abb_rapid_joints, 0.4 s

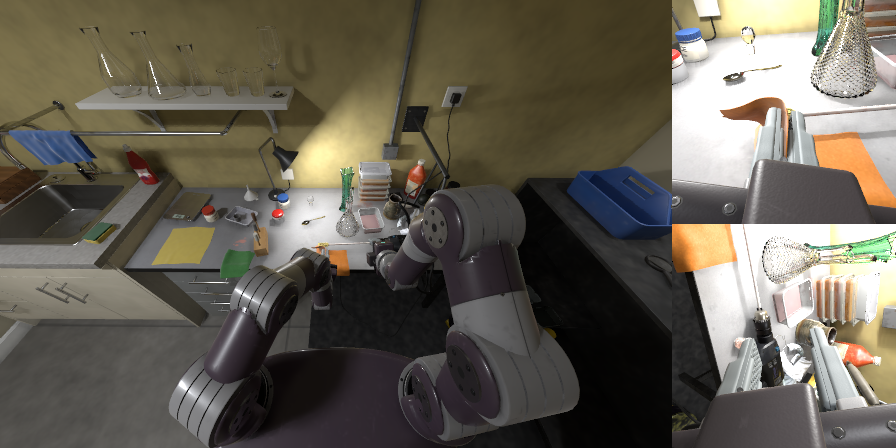R joints -9 4 42 125 0 -43 -90, 457 -127 1077, 78 12 -61, 61 9 79, 44. L joints -27 66 50 63 27 -78 -15, 564 46 892, 98 0 -17, -4 -97 -25, 7. Torso joints 807. Base. Head 0 48. Camera 21 -1 1685, 67 0 -74, 0 -100 0
T_ROB_R: MoveAbsJ [-9.0,3.6,42.4,125.3,0.0,-43.4,-89.6], vmax, fine, tool0;
T_ROB_R: g_MoveTo 43.7;
T_ROB_L: MoveAbsJ [-26.8,65.5,49.5,63.0,27.0,-78.4,-15.3], vmax, fine, tool0;
T_ROB_L: g_MoveTo 6.8;
Set_torso [807.3];
Set_base [0.0,0.0,0.0];
Set_head [-0.1,48.0];

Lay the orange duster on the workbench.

T_ROB_R: MoveAbsJ [-8.9,3.6,42.4,125.3,0.0,-43.4,-89.6], vmax, fine, tool0;
T_ROB_L: MoveAbsJ [-30.4,68.9,45.8,61.1,31.0,-76.5,-33.6], vmax, fine, tool0;
T_ROB_L: g_MoveTo 6.6;
Set_base [0.0,-0.2,0.0];
